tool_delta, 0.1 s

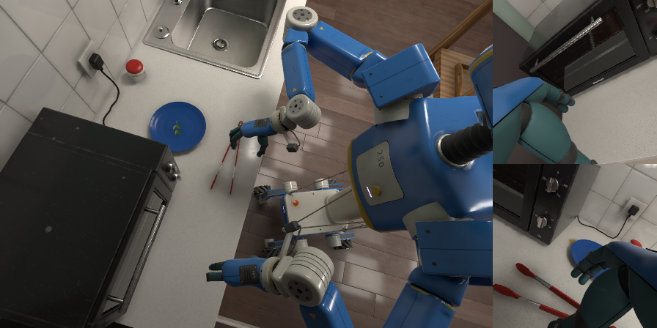R 84 747 303, -11 96 -27, -96 -3 28, 67, tips 15 6 124, 21 88 125, 4 87 125. L 50 653 -35, 0 100 0, 99 0 12, 96, tips 15 12 123, 21 -106 124, 4 -106 125. Base. Camera 876, 10 94 32, 99 -11 0

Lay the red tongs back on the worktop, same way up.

done
